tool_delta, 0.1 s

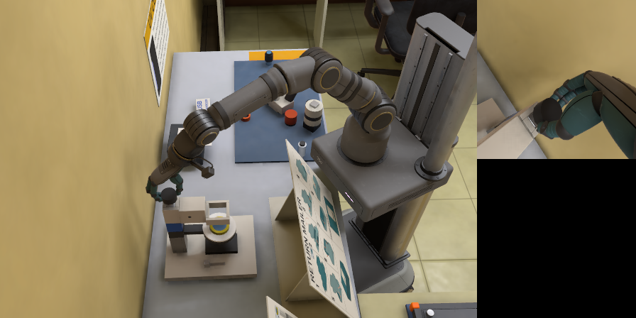R -198 953 696, 1 100 1, -96 1 -29, 31, tips 13 15 105, 18 59 105, 4 58 105. Base. Camera 1225, -2 76 64, 100 3 0

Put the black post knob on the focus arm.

R500499506501500500485t501515497i499492498m500495498 B500500500
